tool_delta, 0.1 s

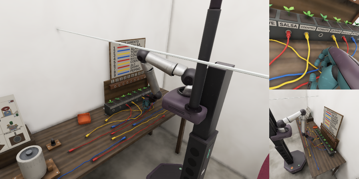R 106 779 1252, -28 96 -5, -20 -1 98, 10, tips 17 29 106, 17 65 107, 6 43 74, -10 40 66, -22 39 60. Base. Camera 834, 1 43 90, 100 -3 0

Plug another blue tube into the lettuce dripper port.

R531445515507501476499t500500500i500500500m500500500r500500500l500500500 B500500500
